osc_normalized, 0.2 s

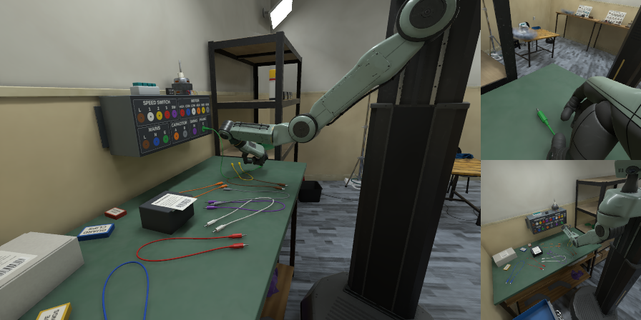R 43 -600 837, -33 -29 -90, -66 75 0, 13, tips 22 34 128, 23 79 131, 8 52 89, -14 49 79. Base. Camera 868 90 1173, -69 -67 -28, -69 73 -3

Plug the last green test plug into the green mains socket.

[-0.128, -0.007, -0.031, -0.011, 0.016, 0.000, 0.77, 0.000, 0.000, 0.000, 0.000, 0.000, 0.000, 0.000, 0.000, 0.000, 0.000, 0.000, 0.000, 0.000, 0.000, 0.000]
